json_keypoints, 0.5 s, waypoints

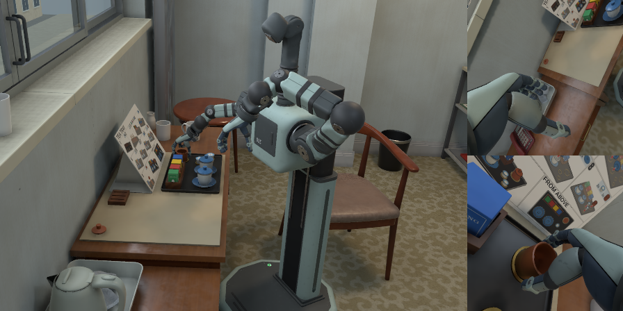R 166 -673 672, -2 0 -100, 71 -70 -1, 67, tips 12 0 105, 20 79 105, 5 79 105, -8 34 54. L 333 157 1075, -12 13 -98, -64 75 18, 70, tips 13 2 105, 17 -81 105, 3 -81 105, -11 -81 102. Base. Camera 1013 1326 1678, -45 -79 -42, -88 48 4
{"right": {"points": [167.7, -672.3, 792.5, 134.9, -642.5, 672.8, 196.7, -703.1, 672.1], "thumb": [12.2, -0.2, 104.6], "index": [20.3, 78.8, 105.2], "middle": [5.2, 79.1, 105.2], "ring": [-8.1, 33.8, 53.8]}, "left": {"points": [346.7, 140.9, 1193.6, 303.9, 190.6, 1083.4, 361.5, 122.8, 1067.5], "thumb": [12.5, 2.2, 104.7], "index": [17.2, -80.9, 105.2], "middle": [3.5, -80.6, 105.4], "ring": [-10.6, -81.1, 102.0]}, "base": [0.0, 0.0, 0.000]}

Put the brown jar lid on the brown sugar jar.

{"right": {"points": [167.8, -672.5, 826.5, 134.9, -642.6, 706.9, 197.0, -703.5, 706.2], "thumb": [12.3, 0.0, 104.5], "middle": [5.1, 79.8, 105.2], "ring": [-8.1, 33.6, 55.1]}, "left": {"points": [346.7, 141.1, 1193.6, 303.8, 190.8, 1083.3, 361.5, 122.8, 1067.5], "thumb": [12.3, 2.9, 104.5], "index": [17.1, -80.9, 104.9], "middle": [3.5, -80.5, 105.4], "ring": [-10.4, -81.0, 102.1]}, "base": [0.1, 0.0, 0.000]}
